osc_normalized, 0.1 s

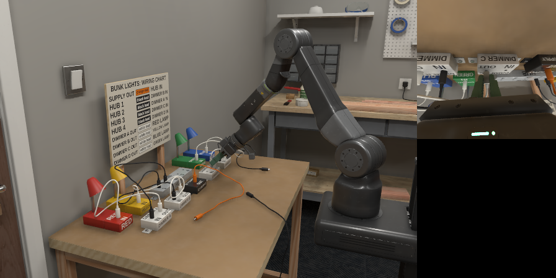R 626 -180 57, 71 13 -69, -17 98 0, 12. Base. Camera 81 1183 567, 37 -89 -27, -92 -38 -1

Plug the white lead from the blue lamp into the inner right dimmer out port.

[-0.001, 0.000, -0.014, 0.000, 0.000, 0.000, 0.99, 0.000, 0.000, 0.000]
